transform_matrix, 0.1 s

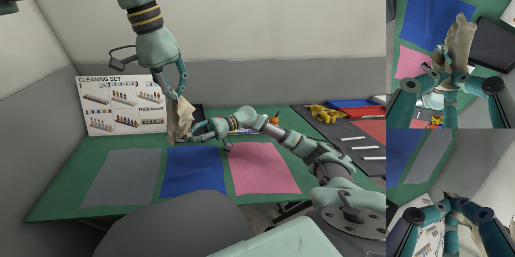R 436 -122 135, 2 98 -20, -1 20 98, 0, tips 0 -6 148, 6 1 148, -6 5 149. L 433 -72 332, 5 -22 -97, 77 63 -10, 1, tips 0 8 146, 7 -5 145, -7 -5 144. Base. Head -17 43. Camera 105 -27 507, 70 -22 -69, -30 -96 0
right matrix: -1.000 -0.009 0.018 0.436 0.015 0.203 0.979 -0.122 -0.013 0.979 -0.203 0.135; gripper: 0.000; thumb: 0.000 -0.006 0.148; index: 0.006 0.001 0.148; middle: -0.006 0.005 0.149
left matrix: -0.638 0.769 0.051 0.433 0.744 0.631 -0.220 -0.072 -0.201 -0.103 -0.974 0.332; gripper: 0.001; thumb: 0.000 0.008 0.146; index: 0.007 -0.005 0.145; middle: -0.007 -0.005 0.144
base: 0.000 0.000 0.000
head: -0.300 0.750

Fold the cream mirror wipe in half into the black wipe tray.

right matrix: -0.997 -0.024 0.075 0.431 0.065 0.283 0.957 -0.142 -0.044 0.959 -0.280 0.153; gripper: 0.046; thumb: 0.000 0.023 0.127; index: -0.029 -0.017 0.116; middle: 0.031 -0.017 0.114
left matrix: -0.544 0.837 0.048 0.437 0.809 0.540 -0.232 -0.058 -0.220 -0.087 -0.972 0.329; gripper: 0.000; thumb: 0.000 -0.001 0.140; index: -0.006 0.003 0.137; middle: 0.003 0.001 0.138
head: -0.302 0.750
